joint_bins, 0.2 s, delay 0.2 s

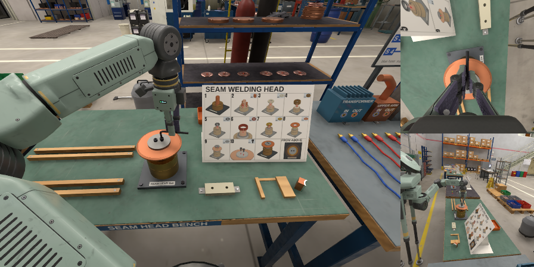R joints -66 114 72 104 62 100 -124, 663 56 204, 0 0 -100, -98 19 0, 5. Torso joints 618. Base. Head -4 40. Camera 241 -5 537, 76 -5 -64, -6 -100 0

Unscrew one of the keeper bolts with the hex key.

128 129 127 127 127 129 129 0 128 128 128 128 128 128
